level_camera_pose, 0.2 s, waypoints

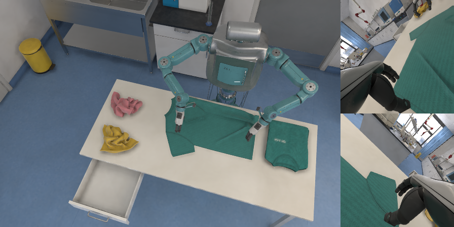R 17 1745 958, 0 100 0, -30 0 -95, 60, tips 15 10 124, 21 84 125, 4 84 126. L 501 1745 881, 0 100 0, 74 0 68, 61, tips 15 -9 124, 21 -85 125, 4 -85 125. Base. Camera 2678, -3 85 52, 100 3 0
R504936489500600500470500405060t500500500i500500500m500500500 L625936470500600500574500568061t500500500i500500500m500500500 B500500500

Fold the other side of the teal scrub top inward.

R504937488500600500470500404060t500499500m500499500 L625937469500600500573500569057t500497500i500504500m500503500
